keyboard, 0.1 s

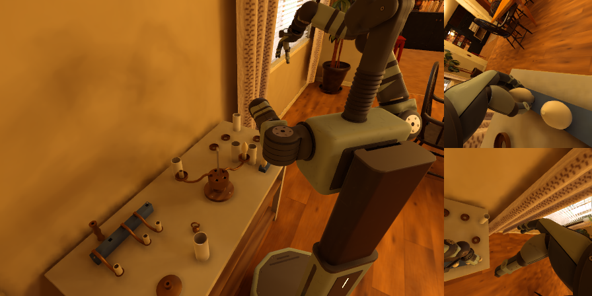R 269 311 1086, 0 100 0, -25 0 97, 81, tips 13 -11 103, 20 89 104, 5 90 105, -9 34 55. L 308 804 1115, 0 100 0, -87 0 -49, 25, tips 13 -20 104, 20 -58 105, 5 -57 105, -8 -34 54. Base. Camera 1642, -1 60 80, 100 2 0

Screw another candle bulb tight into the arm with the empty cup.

L> r5 x15 index 0 3 0 middle 0 1 0
